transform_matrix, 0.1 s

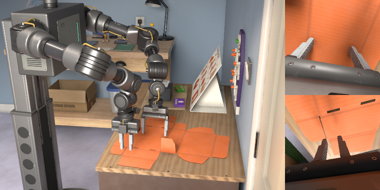R 459 -223 41, 0 -5 -100, 100 -1 0, 28. L 527 -20 16, 0 -20 -98, -100 1 0, 96. Base. Camera 902 -1486 785, -26 90 -36, 96 27 -2
right matrix: 0.008 1.000 0.000 0.459 0.999 -0.008 -0.045 -0.223 -0.045 0.000 -0.999 0.041; gripper: 0.028
left matrix: -0.014 -1.000 -0.003 0.527 -0.979 0.014 -0.204 -0.020 0.204 0.000 -0.979 0.016; gripper: 0.096
base: 0.000 0.000 0.000

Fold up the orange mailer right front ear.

right matrix: -0.010 1.000 -0.006 0.425 0.993 0.009 -0.120 -0.246 -0.120 -0.007 -0.993 0.032
left matrix: -0.014 -1.000 -0.008 0.527 -0.979 0.015 -0.204 -0.020 0.204 0.005 -0.979 0.004
